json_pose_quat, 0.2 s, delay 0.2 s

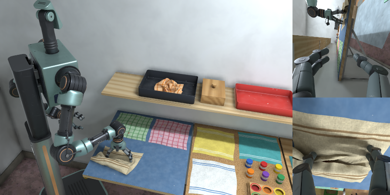R 254 -297 795, 0 0 -100, 82 -58 0, 126, tips 0 -73 145, 12 72 147, -12 72 147. L 167 104 812, 57 -82 -8, -14 0 -99, 61, tips 0 40 146, 12 -39 147, -12 -39 147. Base. Camera -193 -1288 1975, 44 70 -56, 85 -52 2
{"right": {"position": [0.254, -0.297, 0.795], "rotation": [0.000, 0.888, 0.460, 0.002], "gripper": 0.126, "thumb": [0.000, -0.073, 0.145], "index": [0.012, 0.072, 0.147], "middle": [-0.012, 0.072, 0.147]}, "left": {"position": [0.167, 0.104, 0.812], "rotation": [0.167, -0.261, 0.688, -0.657], "gripper": 0.061, "thumb": [0.000, 0.040, 0.146], "index": [0.012, -0.039, 0.147], "middle": [-0.012, -0.039, 0.147]}, "base": [0.000, 0.000, 0.000]}

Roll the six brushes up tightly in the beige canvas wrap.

{"right": {"position": [0.252, -0.297, 0.794], "rotation": [-0.001, 0.810, 0.586, 0.001], "thumb": [0.000, -0.073, 0.146], "middle": [-0.012, 0.072, 0.146]}, "left": {"gripper": 0.062, "thumb": [0.000, 0.039, 0.146], "middle": [-0.012, -0.038, 0.147]}, "base": [0.000, 0.000, 0.001]}
